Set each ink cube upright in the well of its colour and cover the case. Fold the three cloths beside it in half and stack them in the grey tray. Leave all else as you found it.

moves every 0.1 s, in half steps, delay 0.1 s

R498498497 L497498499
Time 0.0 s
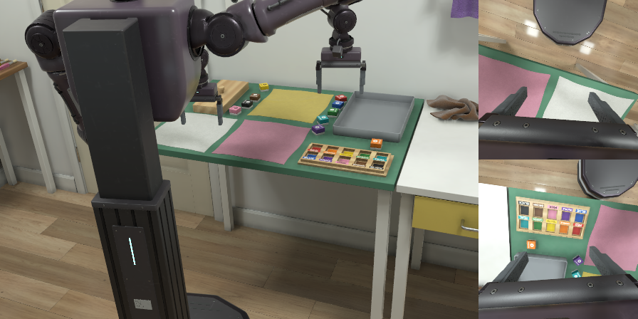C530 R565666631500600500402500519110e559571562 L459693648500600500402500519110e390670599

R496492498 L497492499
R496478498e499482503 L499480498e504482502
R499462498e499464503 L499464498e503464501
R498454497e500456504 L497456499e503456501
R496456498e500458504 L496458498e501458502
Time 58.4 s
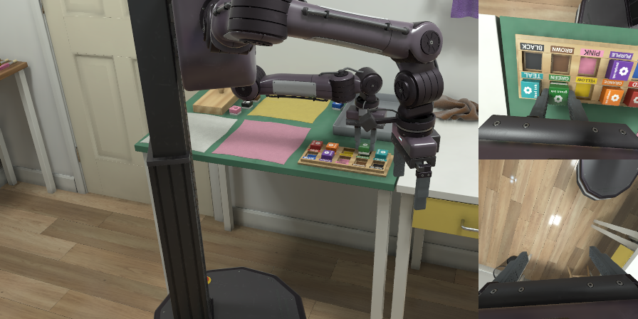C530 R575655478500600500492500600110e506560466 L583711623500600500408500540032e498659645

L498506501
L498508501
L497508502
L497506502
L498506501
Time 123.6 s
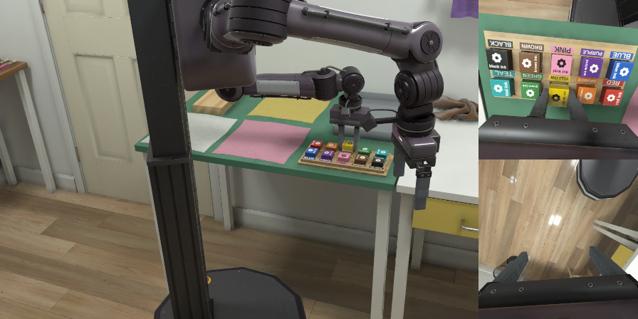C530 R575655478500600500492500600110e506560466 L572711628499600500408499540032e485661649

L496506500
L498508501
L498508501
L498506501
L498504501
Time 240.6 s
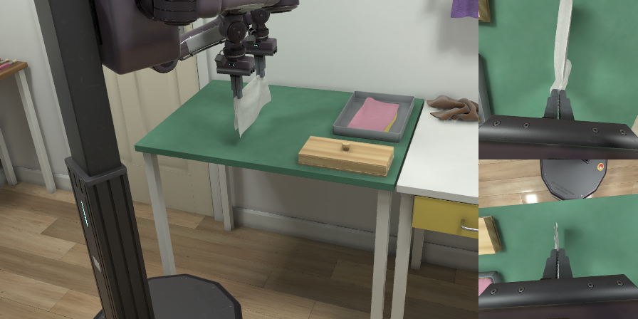C530 R489676657500600500408500539002e520582596 L508676700499600500408499539002e431637655

hold
hold
hold
hold
hold
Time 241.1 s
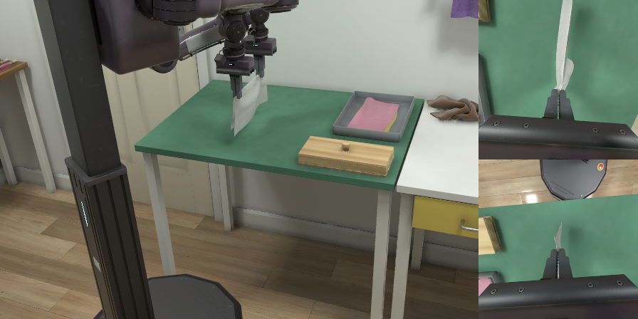C530 R488676657500600500408500539002e520582596 L508676700499600500408500539002e431637655

hold
hold
hold
R507498493 L507498493
R517500489 L517498489
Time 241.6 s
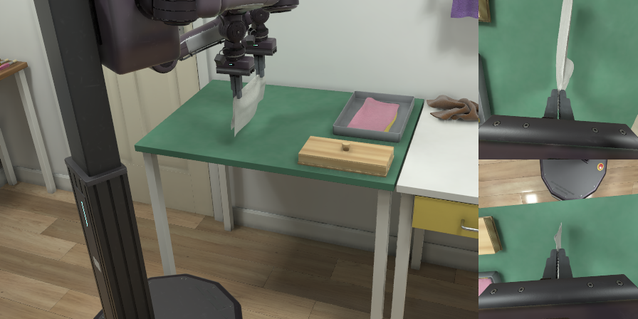C530 R489676657500600500408500539002e520582595 L508676700499600500408500539002e431637655

R525500487 L525498487
R530500484 L530498484
R533498481 L534498483
R538500481 L538500481
R539500480 L539500480
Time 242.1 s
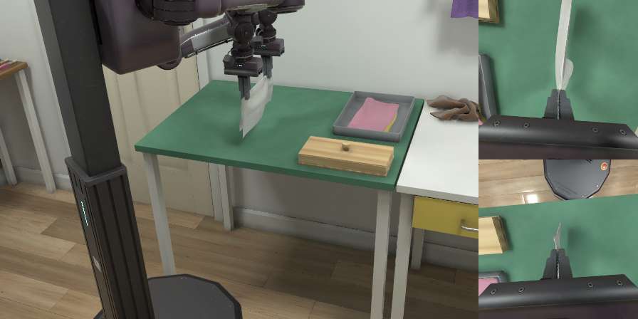C530 R496676654500600500408500539002e524582591 L515676697499600500408499539002e435635657

R539500480 L539498480
R539500480 L539498480
R539500480 L539498480
R538500481 L539498480
R538500481 L538498481
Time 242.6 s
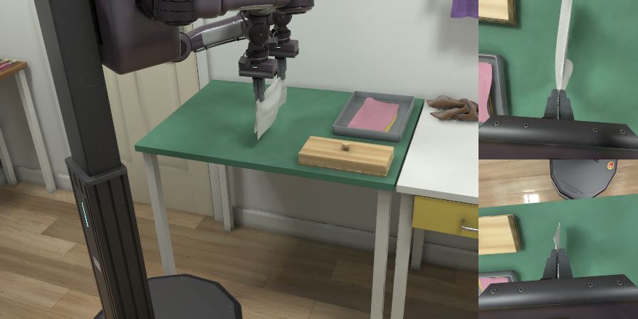C530 R507677649500600500408500539002e528581584 L526677692499600500408499539002e443629658

R539498480e512488478 L538500481
R539498480 L538500481501502497500
R538500481 L538498481
R536500482 L536498482
R533500484 L533498484
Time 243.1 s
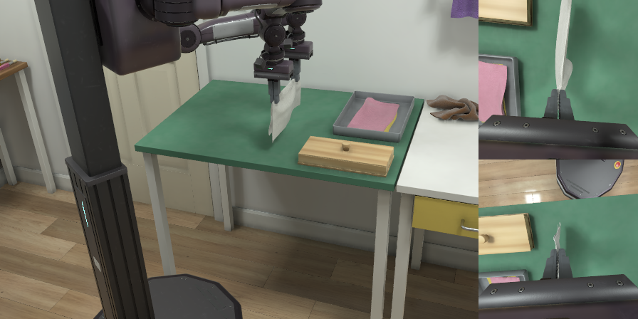C530 R519677644500600500408500539002e532579577 L539677687500600500408500539002e453620659

R525500487 L523498488
R512498493 L509498492
L500498496
hold
L496496500
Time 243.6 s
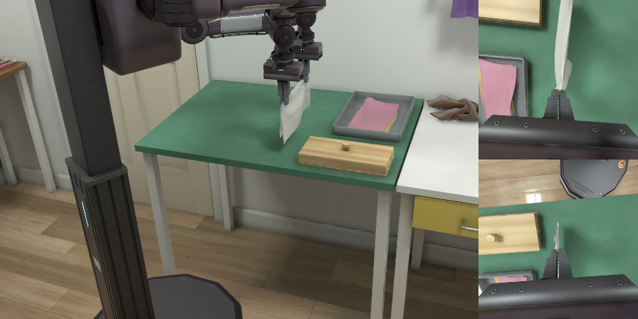C530 R524677642500600500408500539002e533578575 L544677685500600500408500539002e456616659

hold
hold
L496498500
R497500499
hold
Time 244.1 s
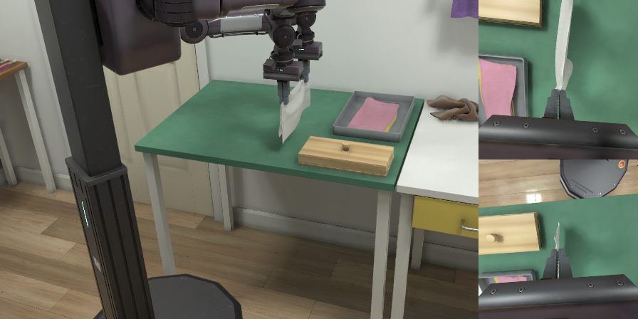C530 R524677642500600500408500539002e533578575 L544677685500600500408500539002e456616659

hold
hold
hold
hold
hold
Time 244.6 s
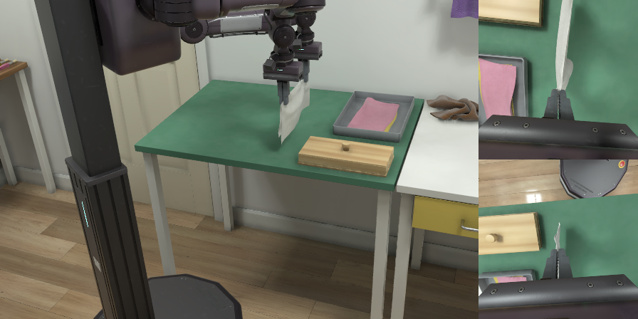C530 R524677642500600500408500539002e533579575 L544677685500600500408500539002e456616659

R497500499
R497506499 L494506499
R497514499 L494516499
R494520501501502497500 L491522501499498498500
R492524503500502496500 L489522502498498497500
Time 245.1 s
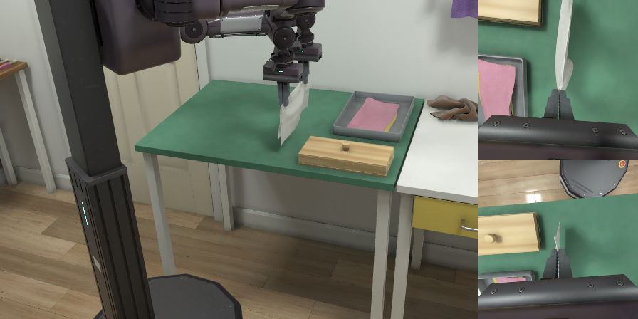C530 R524680642500600500408500539002e532580576 L543680685500600500408500539002e456617659

R488524503497500495500 L485522502497500495500
R484520505499500494500 L483520503497500492500
R483520506499500494500 L481520507497500492500
R481520507499500494500 L481520507499500494500
R483520506497500492500 L480520506497500495500
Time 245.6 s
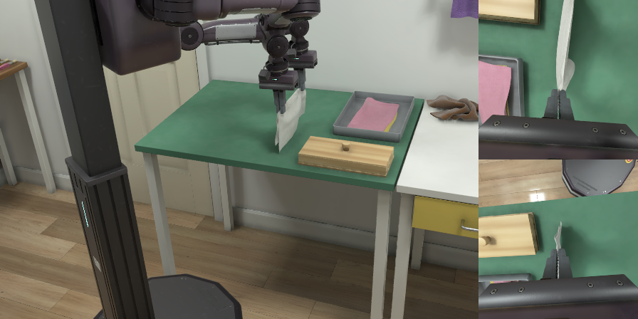C530 R521686643505600498408505540002e530583580 L540686686505600498408506539002e451622658

R480518506497500495500 L480520506497500495500
R480518506498500497500 L480518506499500494500
R481518507497500495500 L478516507500500496500
R480518506 L478518507498500497500
R480518506500500496500e483506522 L481518507498500497500
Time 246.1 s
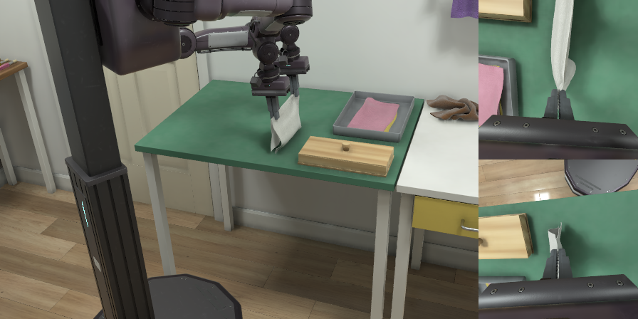C530 R516692646510599495409511539002e525588587 L535692688510599496408511538002e445628657

R481518507e484508520 L481518507
R479518508 L480516506
R480520506 L477518505
R480518506 L478518507
R480518506 L478520507
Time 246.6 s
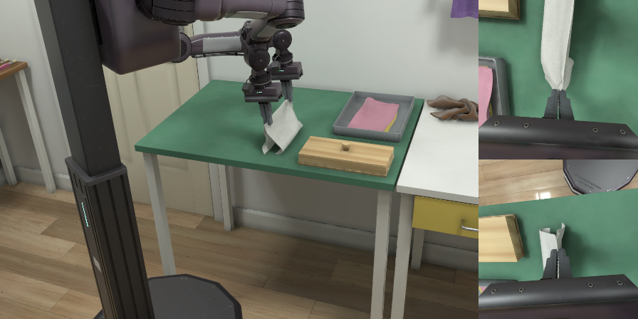C530 R511697648511599495409512539002e522590590 L530697690511599495409512538002e441630657

R478518507 L479518508
R481518507 L481516507
R481518507 L480518506
R480518506 L480518506
R480518506 L478518507
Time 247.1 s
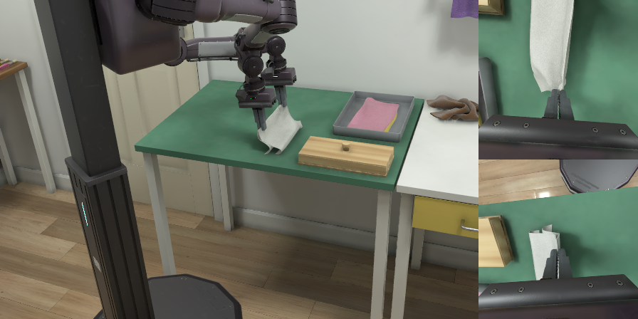C530 R505703650511599495409512539002e517595594 L525703693511599495408512538002e437633657

R478518507 L478518507
R480518506 L478518507499500498500
R481518507 L480516506
R480518506 L480518506
R480518506 L480518506
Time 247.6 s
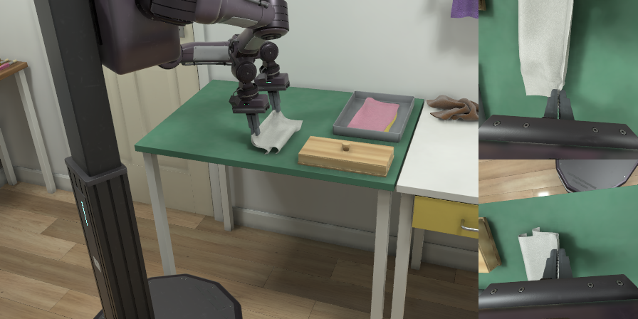C530 R500709653511599495409512539002e512599598 L519709695512599494409513538002e434635657

R480518506 L478518507
R478518507 L478516507
R481516507 L480516506
R483514506 L482514504
R486510504 L486510504
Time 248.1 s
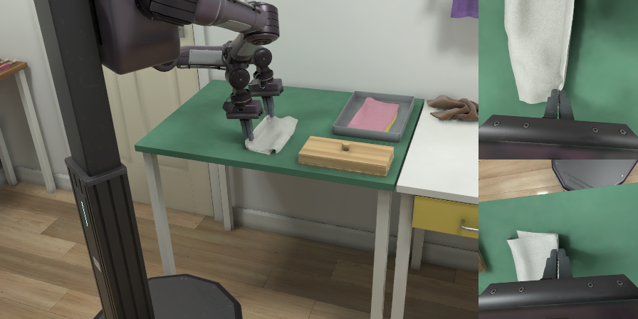C530 R495714655511599495409512539002e506603600 L514714697512599494409513538002e430637657

L491504501
R498500497
hold
hold
L499498498
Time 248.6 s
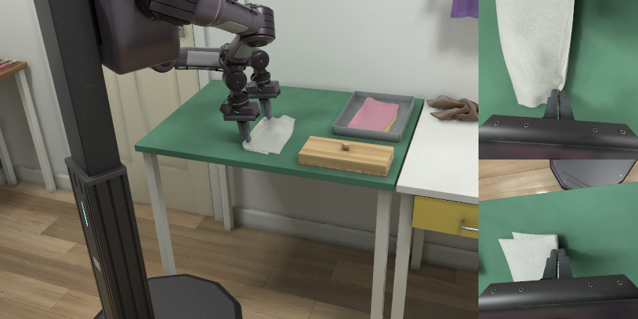C530 R493715655512599496409512539002e505604601 L512715698512599494409513538002e430637657

hold
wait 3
R500498496499500498518 L499498498500500500518
hold
R499500498500500500500
hold
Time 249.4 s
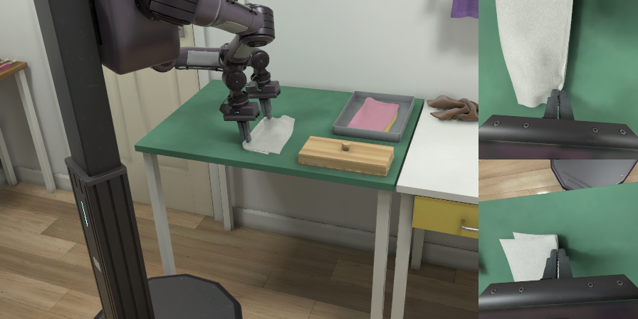C530 R494715655512599495409513539002e505604601 L512715698512599494409513538012e430637657

hold
hold
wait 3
L500498496
L501498494
hold
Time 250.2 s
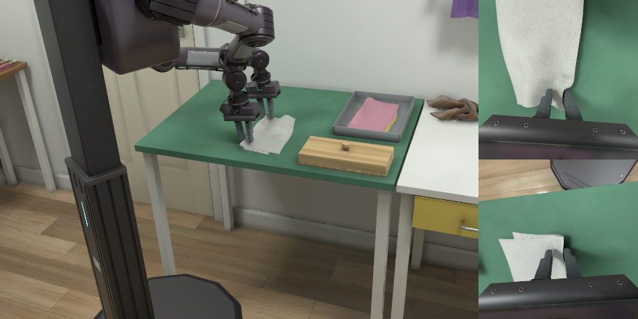C530 R493715656512599495409513539020e505604601 L512715698512599494409513538020e430637657

hold
hold
R494490499 L493492500502500499500
R488482500e501488506 L488484503503500501500
R487476501501498502500e504484507 L486476504
R487472501500498504500 L488470503502502503500
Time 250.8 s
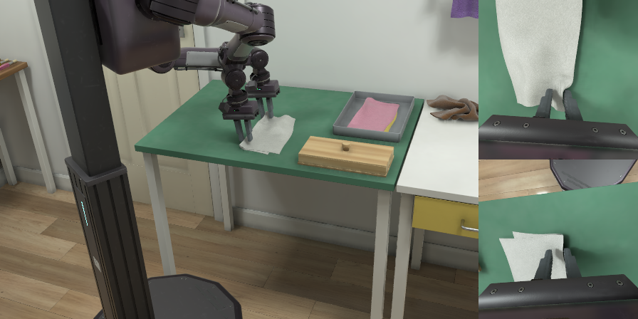C530 R492713656512599495409513539020e506602602 L511713698512599495409513539020e428638656

R494470501501500506500 L489468502503502505500
R497470499504500507500 L494470499504500507500
R504472495504500507500 L502472496503500508500
R511478491501500506500 L510476494503500508500
R519484488501500506500 L519484488
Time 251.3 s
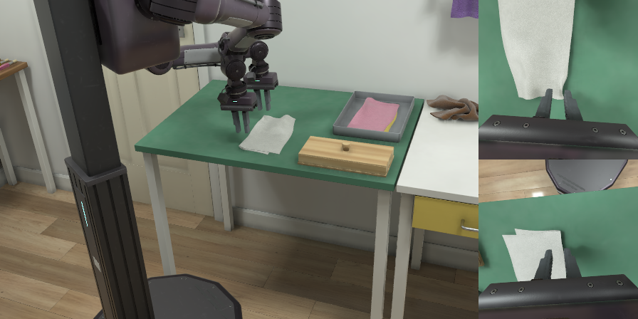C530 R491705656506600498408507539020e512598598 L510705699506600498408507539020e429638657

R525488487502500503525 L525490487502500503525
R528492485 L528490485502500503500
R526492486502500503500 L528490485
R526492486 L527490483501500502500
R528492485501500502500 L526490486502500503500
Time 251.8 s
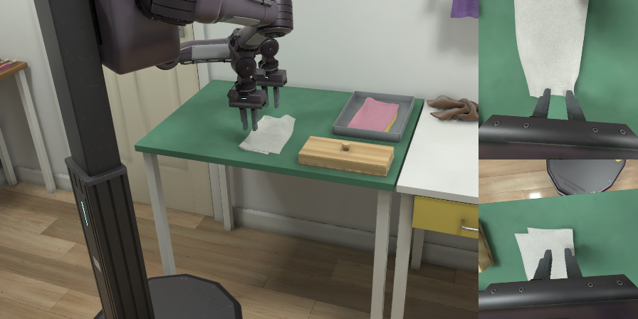C530 R498703653503600499408503539029e517596594 L517703696503600499408503539034e434635658

R528492485502500503500 L526490486502500503500
R526492486 L525490487502500503500
R521492489501500502500 L520492487
R515494490 L515494490
L506496494500500500500
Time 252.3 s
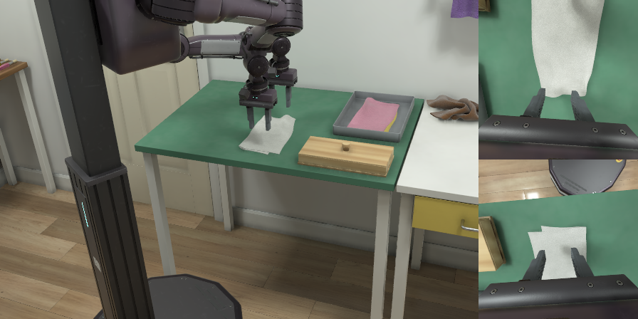C530 R506701650501600500408500539045e522594588 L525701693500600501408500539045e441630659

R501498497
hold
hold
hold
R499498498
Re499492506
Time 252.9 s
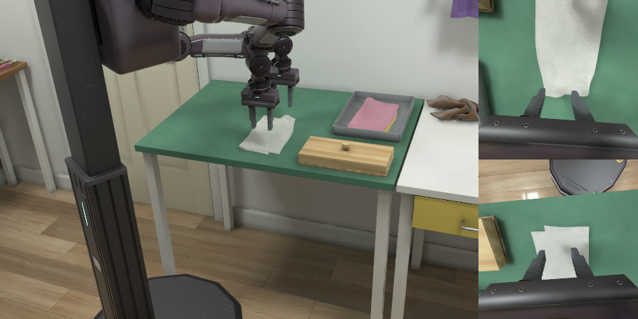C530 R506701650501600500408500539045e523594588 L525701692500600501408500539045e442629659

hold
hold
hold
B503499500
B511496499
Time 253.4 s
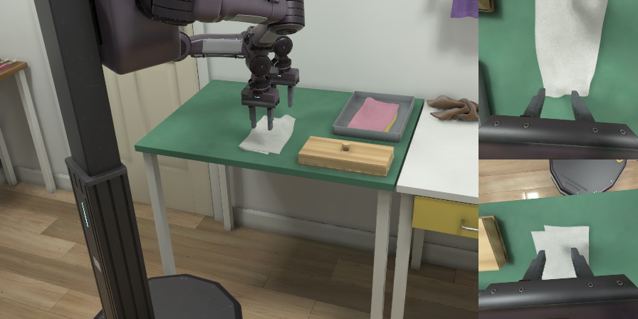C530 R506701650501600500408500539045e523593588 L525701692500600500408500539045e442629659

B522491499
R504502500499500503500 B530488499
B531488499
B525491499
B514495499
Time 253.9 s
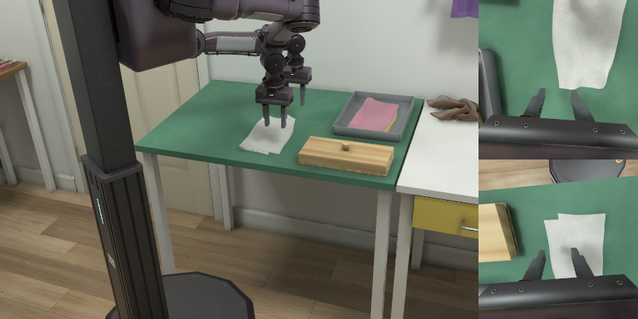C530 R522701653499600500408499539045e537593591 L541702696500600500408499540045e457629663

hold
hold
hold
hold
hold
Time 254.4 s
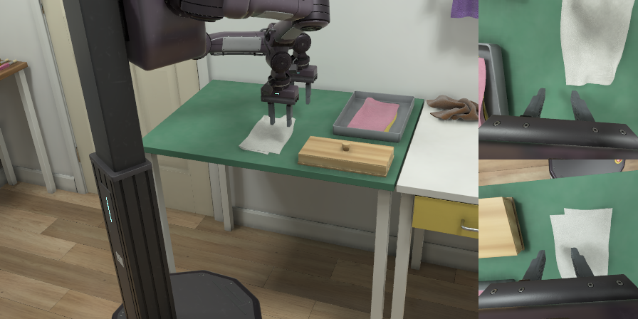C530 R521700653500600500408500539045e538593591 L540701695500600501408500540045e458630663

hold
hold
hold
hold
hold
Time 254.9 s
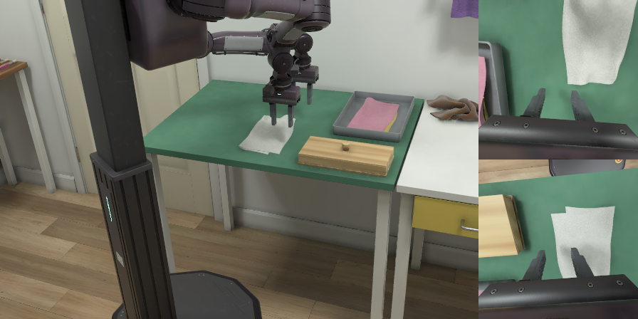C530 R522701653500600500408500539045e539593591 L542701696500600501408500540045e458630663

R494504494501500502500 L492504503501500502500
R489512490 L486510504
R483516485502500503500 L477514505502500503500
R479516482502500503500 L473516505502500503500
R476520480503500505500 L469518507500500504500
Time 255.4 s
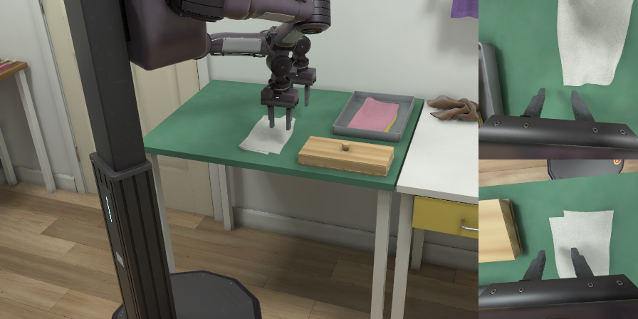C530 R520704651498600501408497539045e539596589 L538704697498600502408497540045e455631664

R475524478503500505500 L466522510501498506500
R475524478503500505500 L465524512503498505500
R476524480501500506500 L468522509503500505500
R480518484 L474516507
R487512487501500502500 L482510504502500503500
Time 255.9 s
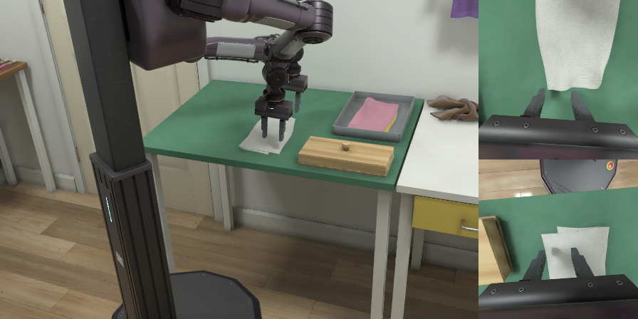C530 R514710646493600503408492539045e540600585 L531710700493600503408493539045e452633664

L489504502
hold
hold
hold
hold
R497508499 L498506497
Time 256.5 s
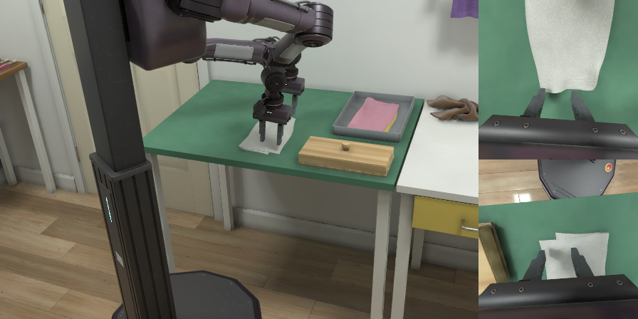C530 R513711645492600503408491539045e540601584 L528711701492600504408491539045e451633665

R497516499 L500514496
R499520498501500502500 L500518496
R499520498 L498518497
R499520498 L497518495
R497518499e490506511 L497516495497500499500
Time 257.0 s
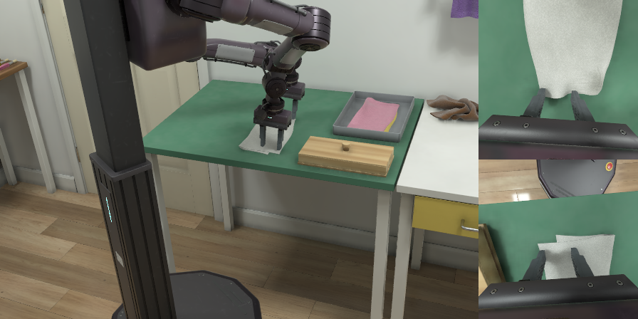C530 R512716645491600504408491539045e538603585 L528716700492600504408491539045e453632665

R499512498 L498510497
L497504499500500500500
hold
hold
R499508498501500502496 L497504499501500502496
hold
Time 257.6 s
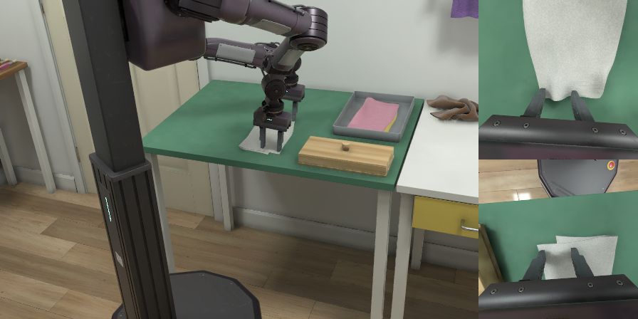C530 R512717645492600504408492539045e537604586 L528717700492600503408492539045e454631665

hold
hold
R494506499
hold
R494506499499500503496 L494504499500500500496
hold
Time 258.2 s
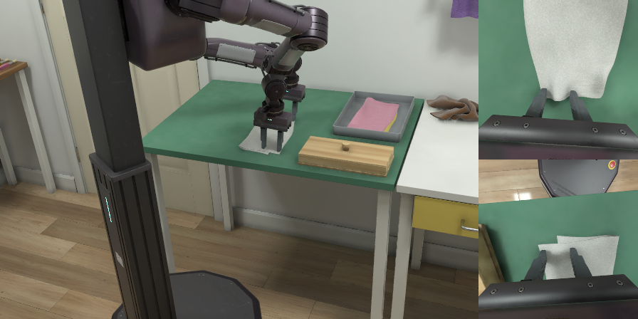C530 R513718645493600504408492539041e537604586 L529717699492600503408492539041e454631665

R493506500502500503500
hold
R493506500502498503495 L493502500501498502496
hold
L494502501499500503500
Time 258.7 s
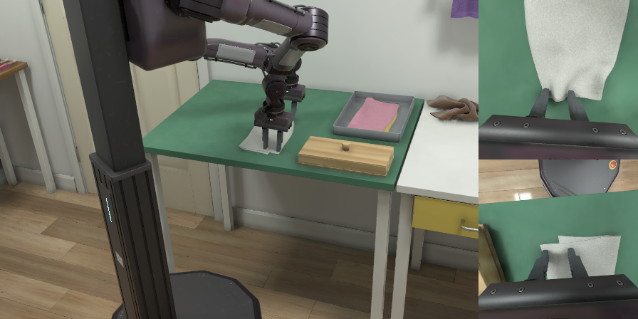C530 R513718644493600503408492539034e537604586 L529718699493600503408492539033e454632665

hold
R489506502502500503495 L493502500501500502496
hold
hold
hold
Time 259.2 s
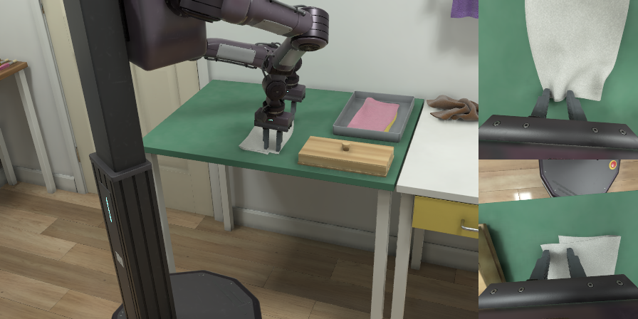C530 R513718644493600504408492539030e537604586 L529718699493600503408492539029e454631665

R489506502500500504495 L493502500501500502496
hold
L494502501498500501497
hold
R489506502502500503495 L494502501501500502497
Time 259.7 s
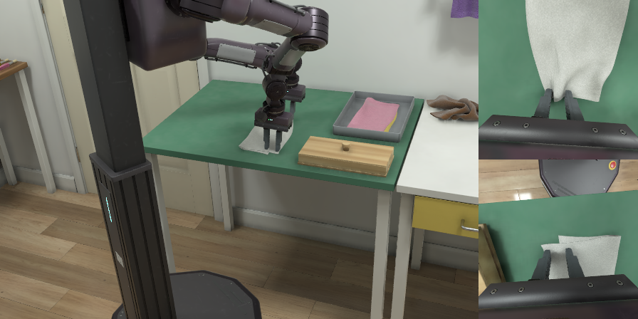C530 R514718644493600503408492539026e537604586 L529718699492600503408492539023e454631665

hold
hold
hold
R491504501502498503495 L493502500500500500497
hold
R491504501499500503500 L493502500501500502497
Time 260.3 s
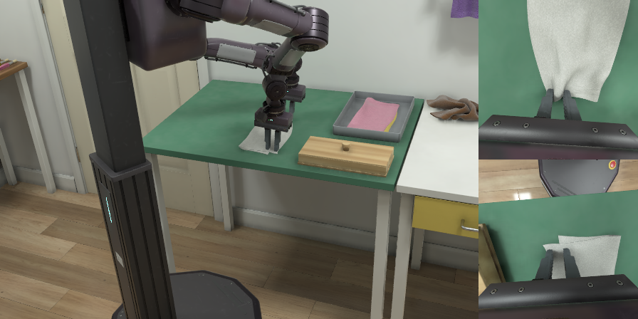C530 R513718645493600504408492539018e537604586 L529718699493600503408492539018e454632665

hold
R491504501501500502495 L494502501498500501497
hold
hold
hold
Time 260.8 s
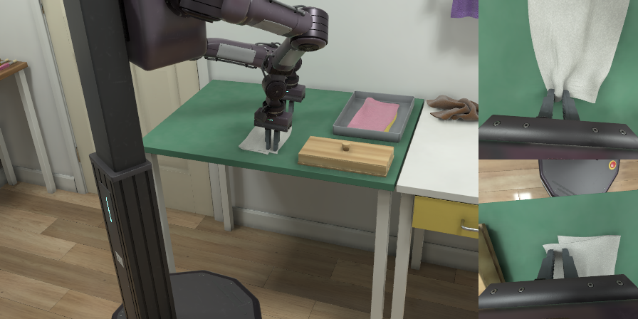C530 R513718645493600503408492539014e537604586 L529718699492600503408492539014e454631665

R491504501502500503493 L494500499501500502493
R491504501502500503493 L494500499501500502493
L496502500500500500494
L496502500500500500494
R493504500499500503495 L494500499500500500494
